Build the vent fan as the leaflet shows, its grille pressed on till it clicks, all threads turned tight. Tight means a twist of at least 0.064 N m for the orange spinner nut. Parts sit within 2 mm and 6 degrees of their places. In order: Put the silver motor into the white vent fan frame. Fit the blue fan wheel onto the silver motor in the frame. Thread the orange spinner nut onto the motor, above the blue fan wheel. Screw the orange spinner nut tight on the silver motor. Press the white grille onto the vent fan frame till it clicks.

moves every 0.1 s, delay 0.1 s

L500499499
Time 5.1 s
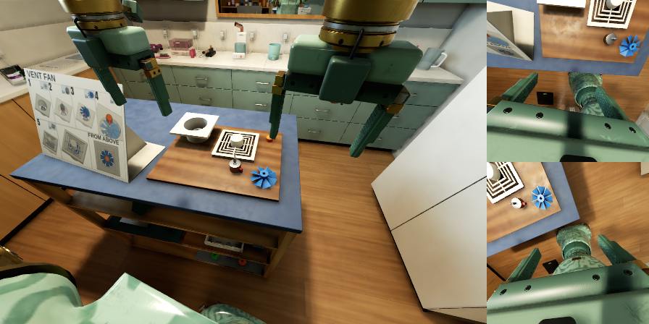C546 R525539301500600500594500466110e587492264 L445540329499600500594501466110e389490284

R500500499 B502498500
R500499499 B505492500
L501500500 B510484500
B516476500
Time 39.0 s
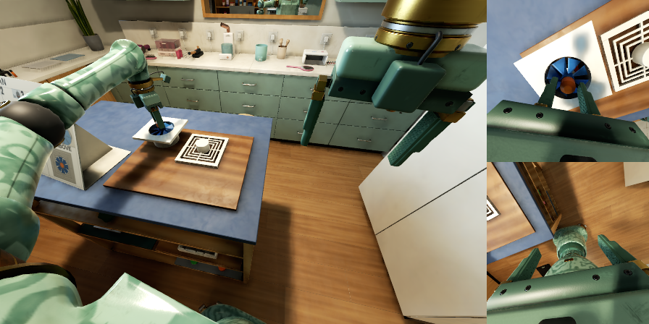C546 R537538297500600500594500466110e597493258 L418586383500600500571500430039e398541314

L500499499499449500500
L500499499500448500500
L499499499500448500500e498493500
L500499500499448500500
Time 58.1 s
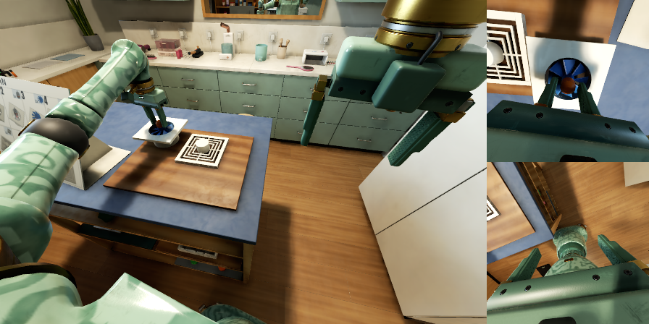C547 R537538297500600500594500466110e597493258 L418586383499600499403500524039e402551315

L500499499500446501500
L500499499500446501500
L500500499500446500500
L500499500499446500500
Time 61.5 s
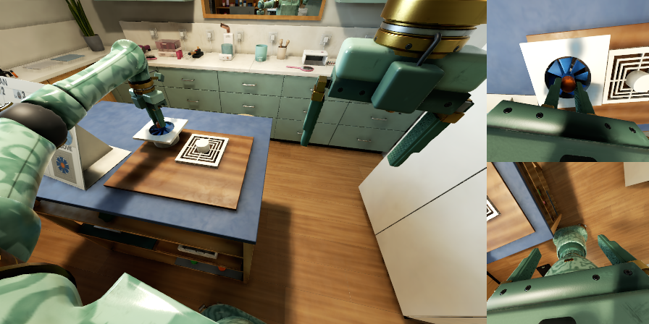C546 R537539297500600500594500466110e597493258 L418586383499600500582501443026e398543314

L500507499500553499500
L500507499500553499500
L500508499500552500500
L500507499500552500500
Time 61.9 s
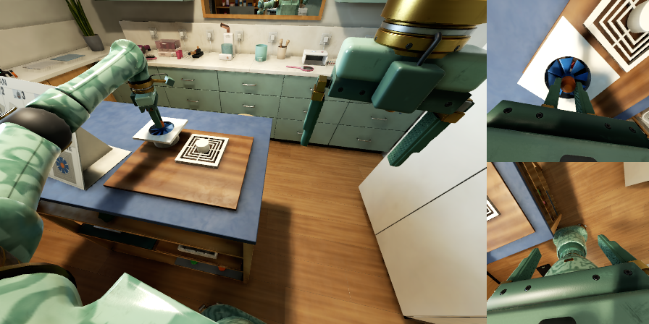C546 R537539297500600500594500466110e597493258 L418586383500600500519500402026e399545314

L500507500499552500500
L500507500499553500500
L500508499500552499500
L499507499500552499500
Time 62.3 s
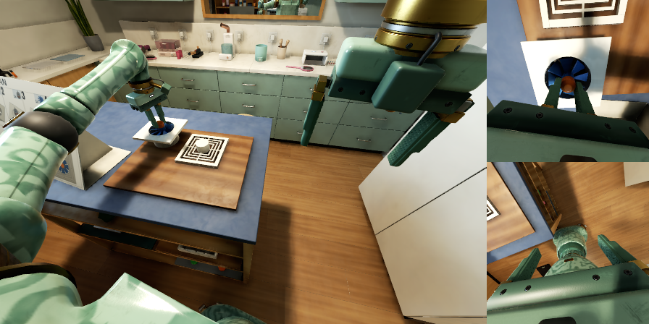C546 R537539297500600500594500466110e597493258 L418586383499600500446500416026e400547315

L499508499500552500500
L499508500500552500500
L499507500500549500500
L499507499499543500500
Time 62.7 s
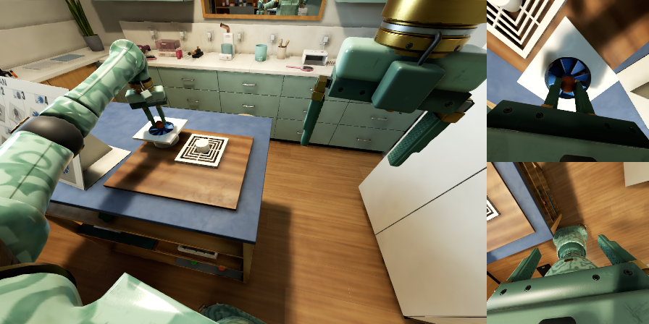C546 R537539297500600500594501466110e597493258 L418586384500600500403500477026e401550315

L499508499499536500500
L499508499499530500500
L499508499499525500500
L498508499499520499500
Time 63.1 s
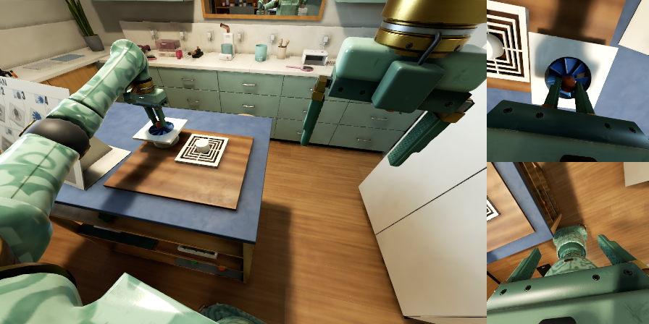C546 R537539297500600500594501466110e596493258 L418586384500600500405500531026e402551316

L498508499499514500500
L499508500500509500500
L499508500500507500500
L498508500499506500500
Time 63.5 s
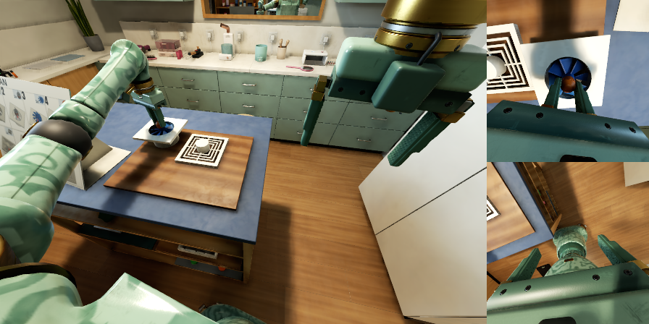C546 R537539297500600500594501466110e596493258 L418586384500600500414500551026e403552316

L499501501500498500500
hold
hold
hold
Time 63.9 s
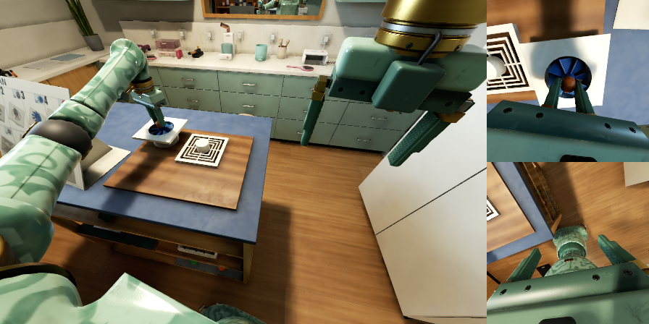C547 R537538297500600500594500466110e597493258 L418585384500600500414500551026e403552315

hold
L500501499500500500517
hold
hold
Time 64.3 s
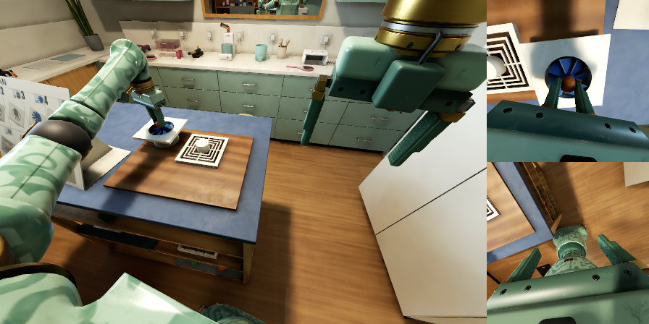C546 R537538297500600500594500466110e597493258 L418586384500600500414500551026e403552315

hold
L500498500
L500497500
L500493499
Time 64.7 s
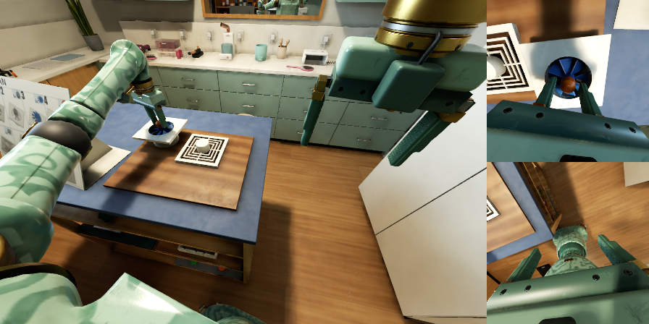C546 R537538297500600500594500466110e597493258 L418586384500600500414500551043e403552315

L501483499
L506479497
L518486492499500500500
L531494486499500500525
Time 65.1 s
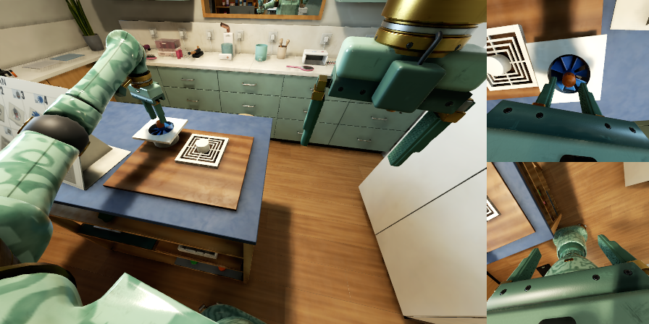C547 R537538297500600500594500466110e597493258 L419580383500600501414500551043e403549316

L545498481
L553499477
L557500475499499500500
L555501476
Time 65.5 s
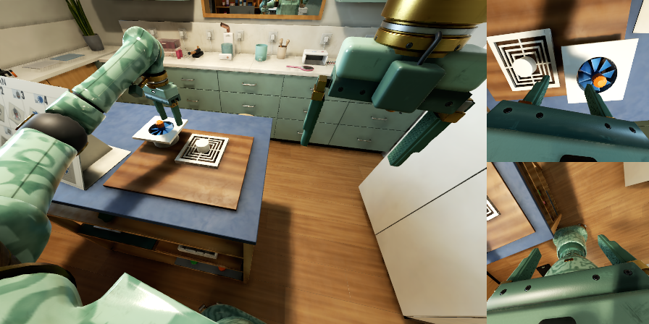C547 R537538297500600500594500466110e597493258 L437579376500600500414500551068e403548316

L549505479
L538511484
L522519490
L509520496
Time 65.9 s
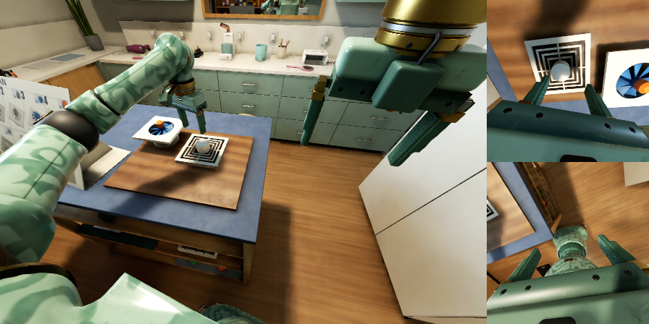C546 R537538297500600500594500466110e597493258 L457581368499600500414499550068e408549319

L502513499
L500505499
L500501499
hold
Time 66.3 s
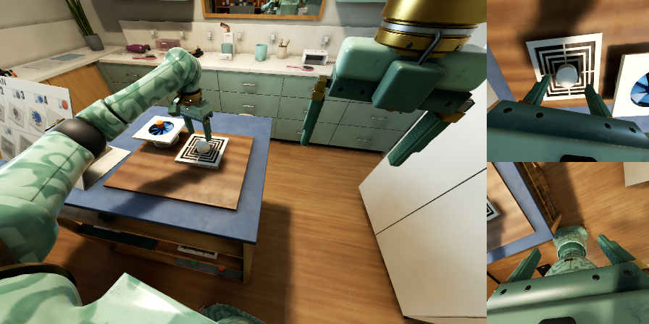C547 R537538297500600500594500466110e597493258 L460587367500600500414500550068e409553318

hold
hold
L500502499
L501505499
L501512500
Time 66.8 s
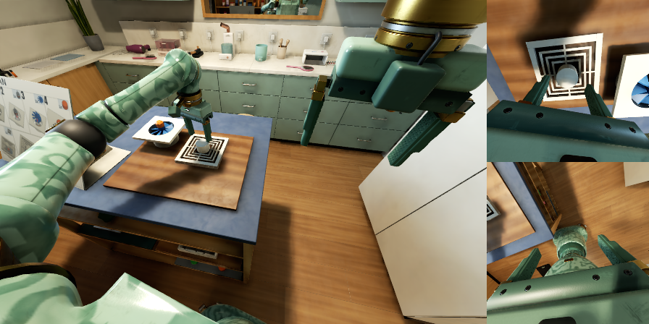C546 R537538297500600500594500466110e597493258 L460588367500600500414500550068e409553318

L500519500
L500522499
L500521499
L500514500
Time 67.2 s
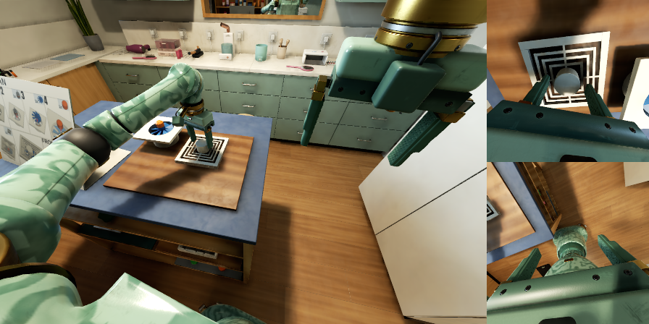C547 R537539297500600500594500466110e597493258 L460596366500600499414500550068e409558317

L500508500
hold
hold
hold
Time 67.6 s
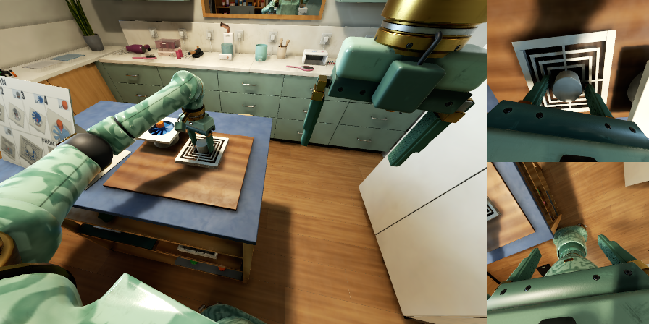C547 R537538297500600500594500466110e597493258 L460599367500600499414501550068e410561316

L499499499500500501460
L500499499500500500460
L500499500500500500460
L500499500500500500490
